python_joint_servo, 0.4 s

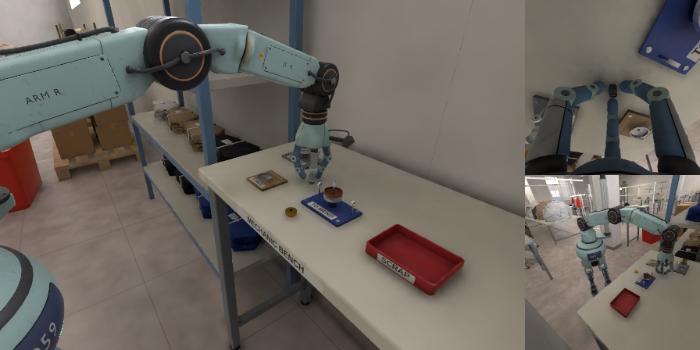R joints -28 65 38 -3 71 -168, 599 332 23, -1 1 -100, -96 -30 1, 26, tips 0 -21 147, 18 10 147, -18 11 147. Torso joints 286. Base. Camera 370 -346 390, 13 88 -46, 99 -16 -3
arm.servo_j([-0.491, 1.141, 0.658, -0.052, 1.239, -2.937])
arm.gripper.move(0.026)
arm.move_thumb(0.000, -0.021, 0.147)
arm.move_index(0.018, 0.010, 0.147)
arm.move_middle(-0.018, 0.011, 0.147)
torso.move(0.286)
base.move(0.000, 0.000, 0.000)

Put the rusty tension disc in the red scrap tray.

arm.servo_j([-0.487, 1.080, 0.676, -0.051, 1.281, -2.935])
arm.gripper.move(0.041)
arm.move_thumb(0.000, -0.031, 0.147)
arm.move_index(0.026, 0.015, 0.147)
arm.move_middle(-0.026, 0.015, 0.147)
